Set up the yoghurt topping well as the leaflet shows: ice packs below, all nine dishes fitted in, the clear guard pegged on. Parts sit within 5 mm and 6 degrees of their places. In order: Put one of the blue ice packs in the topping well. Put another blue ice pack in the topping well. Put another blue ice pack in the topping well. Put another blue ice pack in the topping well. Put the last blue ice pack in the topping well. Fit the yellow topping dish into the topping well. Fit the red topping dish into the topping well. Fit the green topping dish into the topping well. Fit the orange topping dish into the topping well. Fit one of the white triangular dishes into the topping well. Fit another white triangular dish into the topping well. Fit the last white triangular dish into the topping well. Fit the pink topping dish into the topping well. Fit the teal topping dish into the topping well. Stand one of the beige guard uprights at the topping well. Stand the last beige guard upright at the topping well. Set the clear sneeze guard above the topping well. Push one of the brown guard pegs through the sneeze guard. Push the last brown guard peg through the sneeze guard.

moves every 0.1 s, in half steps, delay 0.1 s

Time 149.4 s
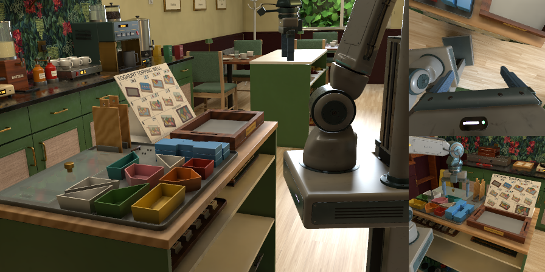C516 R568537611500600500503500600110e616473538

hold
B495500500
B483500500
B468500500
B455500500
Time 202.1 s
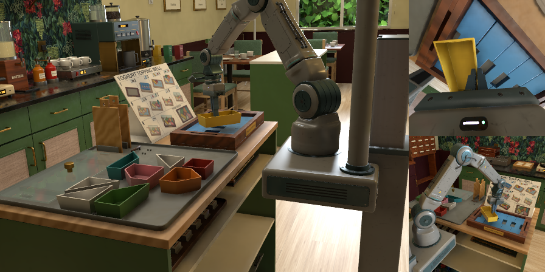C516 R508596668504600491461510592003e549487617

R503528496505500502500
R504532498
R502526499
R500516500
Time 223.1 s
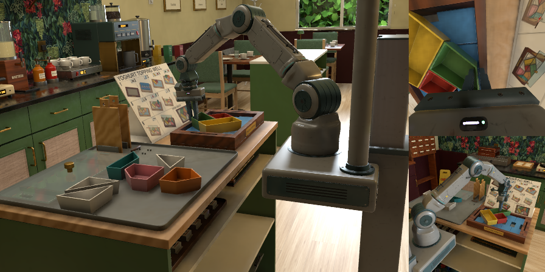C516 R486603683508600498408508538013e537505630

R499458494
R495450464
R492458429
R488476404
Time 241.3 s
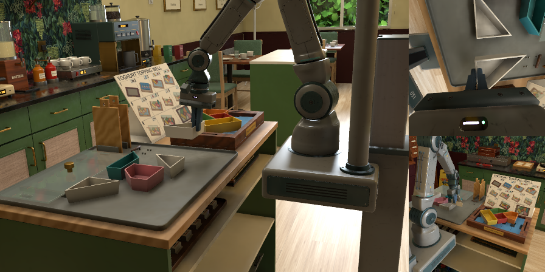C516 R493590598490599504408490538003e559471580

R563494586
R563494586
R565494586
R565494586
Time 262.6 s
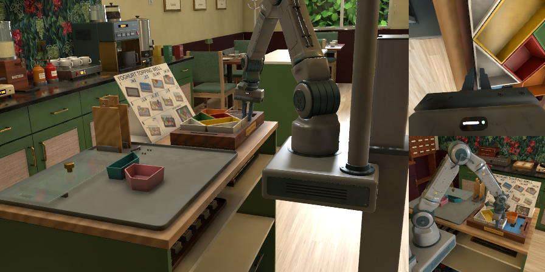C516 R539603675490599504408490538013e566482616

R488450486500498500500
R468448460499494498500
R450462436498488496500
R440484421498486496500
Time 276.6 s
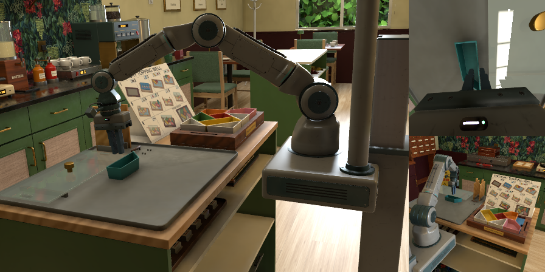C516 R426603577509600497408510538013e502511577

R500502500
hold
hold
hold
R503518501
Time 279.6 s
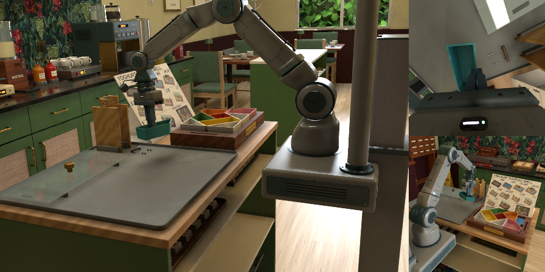C516 R453591619506600493434509575003e522492594

R556484590501528497500
R556488590500528500500
R557492592500528500500
R559496591500528500500
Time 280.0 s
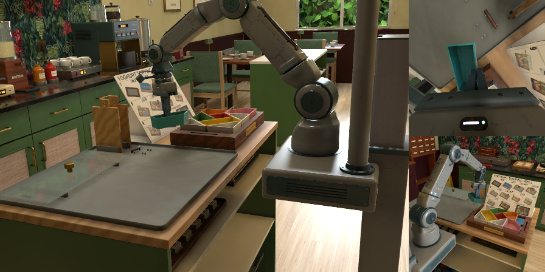C516 R466588639505600492452509587003e528490601

R558498589500528500500
R557500592500528500500
R557500592500528500500
R557500592500528500500
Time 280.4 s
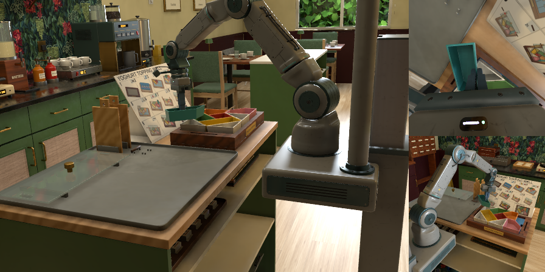C516 R479587659503600491471510595003e532492609

R559498591500528500500
R557498592500528500500
R557500592502528499500
R557500592500528500500e509528543
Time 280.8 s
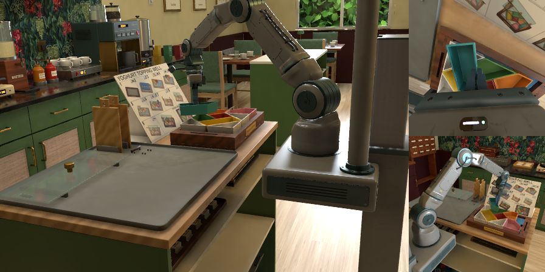C516 R491587679501600490492510599003e536496619

R557500592500528500500
R557500592500528500500
R557500592500528500500
R557498592500528500500
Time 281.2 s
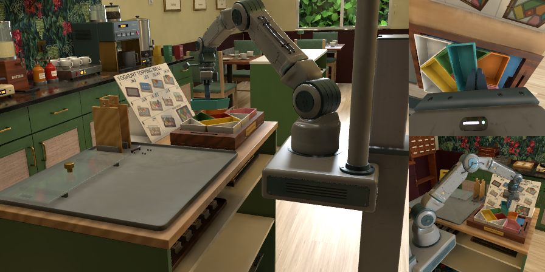C516 R504587699499599490513510599003e539504630

R556500590502528499500
R553502583503526501500
R544504572501522502500
R530512548500514500500
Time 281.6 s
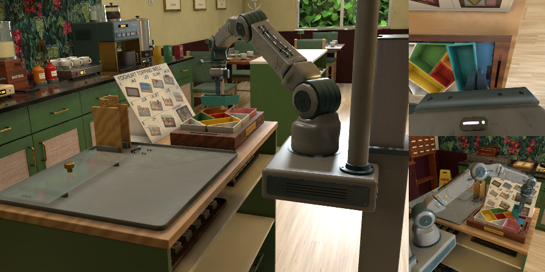C516 R516587718496600491533510594003e544515642

R515520524500506500500
R504512507
hold
R502500499
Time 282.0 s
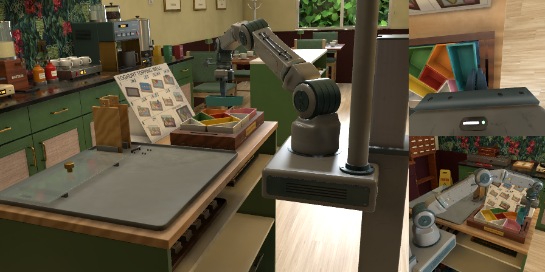C516 R519590723496600491537510592003e545518644

hold
R499502498500502500500
R499510498502502499500
R501522497505500497500
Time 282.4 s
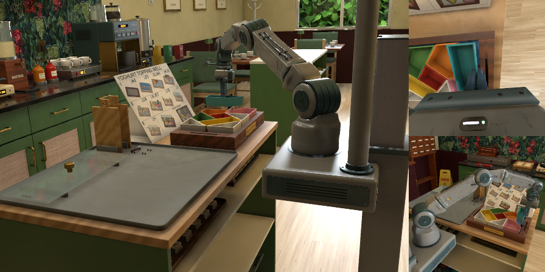C516 R519591722496600491538510592003e544518644

R501532497
R499538498
R500538500
R500532500
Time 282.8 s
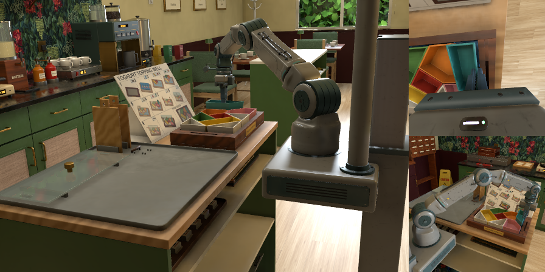C516 R519598722497600493538507592003e543519644

R502524499
R501518497
R500510500
hold
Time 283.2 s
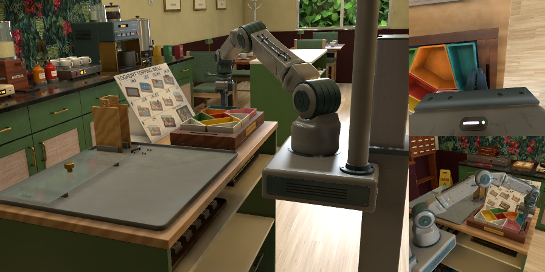C516 R519603722497600493538507592003e543521645

hold
R500502500500500500510
hold
hold
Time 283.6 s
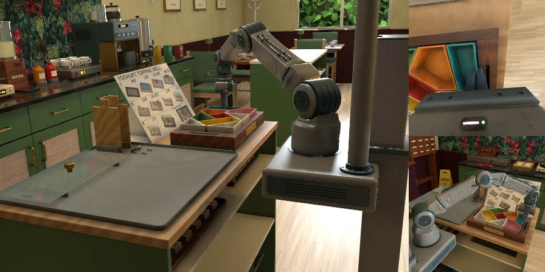C516 R519603722497600493538508592013e543521645

hold
R500486500
R500466500
R488446490
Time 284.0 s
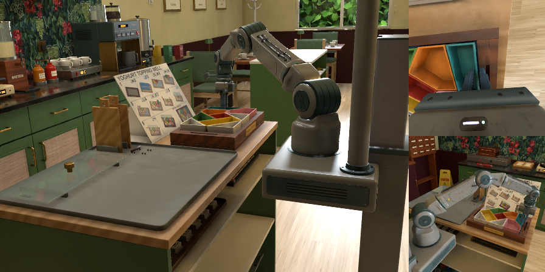C516 R519602722497600493538507592013e543520645

R465436473503500501500
R444442453505500504503
R430456435504500507500
R423470427504500507500
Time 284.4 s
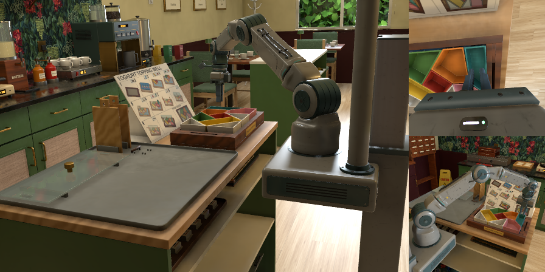C516 R510589715495600495538506592016e540509636

R422474424504500507500e471452436
R425474422504500507500
R429472420505502506500
R430472419505502506503
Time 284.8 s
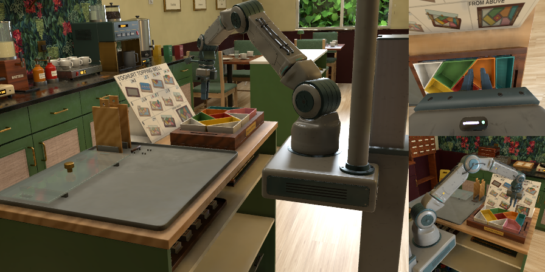C516 R493584698490599499537505593016e535499622

R430472417504500507500
R430474419503500505500
R430474419503500505500
R430474419504500507500
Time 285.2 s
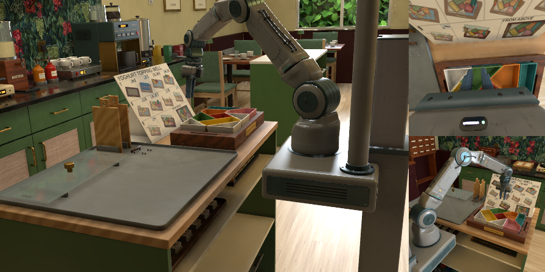C516 R478578680485599502538504592019e533491609

R429474420504500507500
R424472424504500507503
R419474427504500507500
R416474431505500506500
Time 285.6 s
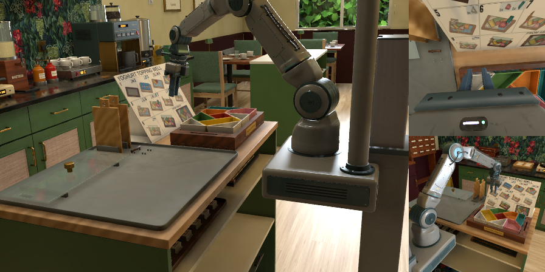C516 R462572663480598505538503593022e531488599

R413474437505500506500
R407474447504500507500
R403474456504500507500
R397474463504500507503
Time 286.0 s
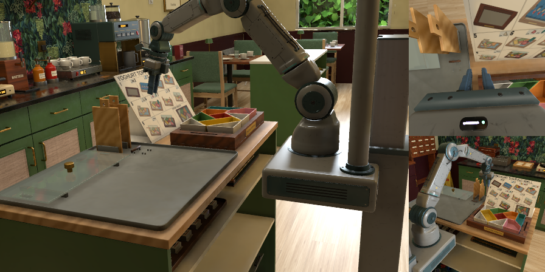C516 R443566651475597508538502593022e524491594

R396474469505500509500
R398480477504500507500
R406486484504500507500
R426500489
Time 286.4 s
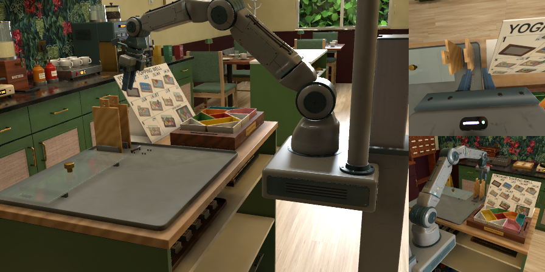C516 R421561644471595512538500592025e512503594

R457514495502500504500
R482516500
hold
hold
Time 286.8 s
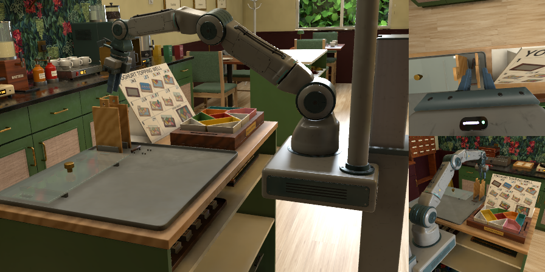C516 R412563643469594513538500592025e508509595

R500500500
hold
R502508499
R504518500
R506528499
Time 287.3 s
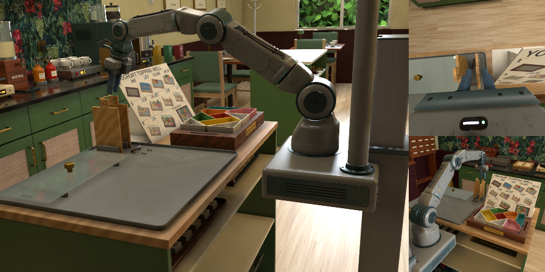C516 R412565643469594513538500592025e508508594

R504532500
R502530499
R500526500
R501516502
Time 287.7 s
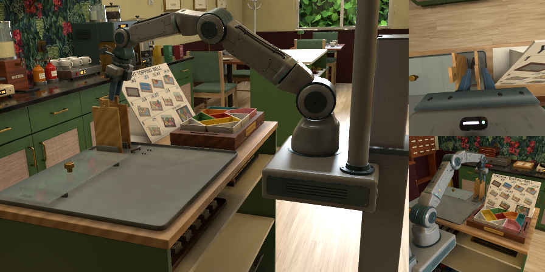C516 R413571643469594513538500592025e508508594

R501508502
hold
R500500500500498500500
R500500500500498500475
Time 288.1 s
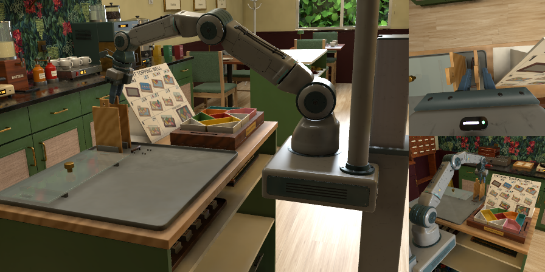C516 R413573643469594513538500593025e508508594

hold
hold
hold
R500496500
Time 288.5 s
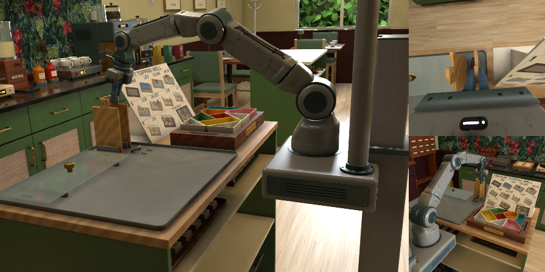C516 R413573643469594512537500593008e508508594

R500478500
R502456499
R512430496
R526416489
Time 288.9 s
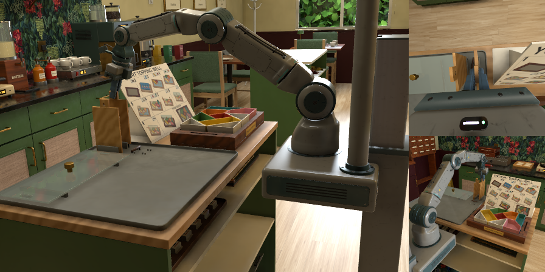C516 R414564643469594512537500593008e509506594

R554426478e549432465
R581446469
R594456473
R597458487
